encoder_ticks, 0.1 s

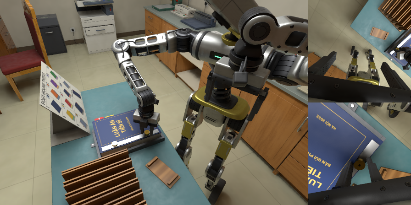R joints 79 49 -106 115 -107 71 -134, 366 -188 80, 0 0 -100, -39 92 0, 35. L joints 129 35 -99 100 -56 98 -115, 383 128 433, 0 0 -100, 0 -100 0, 110. Torso joints 477. Base. Camera 802 208 755, -60 -48 -64, -63 77 1
2951,2611,840,3357,830,2859,528,35,3518,2449,925,3190,1409,3167,742,110,477,0,0,2048

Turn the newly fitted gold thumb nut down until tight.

2950,2611,841,3357,830,2860,534,0,3518,2449,925,3190,1409,3167,742,110,477,0,0,2048
